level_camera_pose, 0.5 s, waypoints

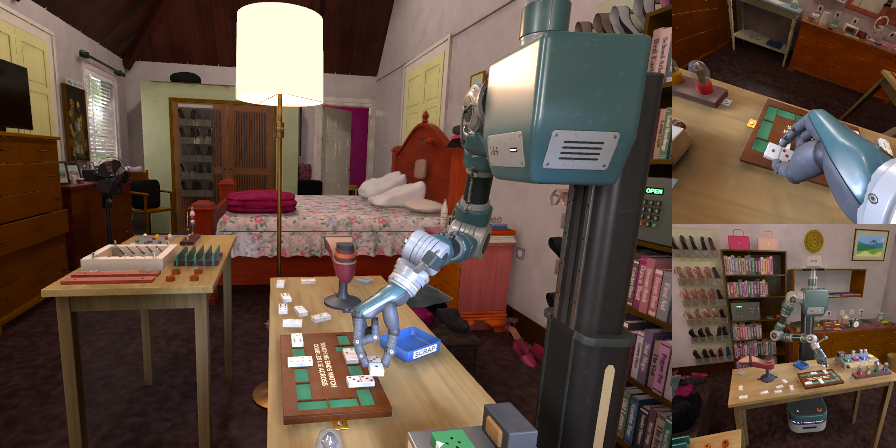R 80 351 642, 2 93 -36, -100 0 -6, 10, tips 15 28 125, 15 63 126, 6 45 64, -10 43 57, -22 41 52. Base. Camera 1217, 1 17 99, 100 -3 0
R520588410502593464400500494010t500500500i500500500m500500500r500500500l500500500 B500500500

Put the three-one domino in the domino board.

R516593402506593464401500486000t501508498i501493498
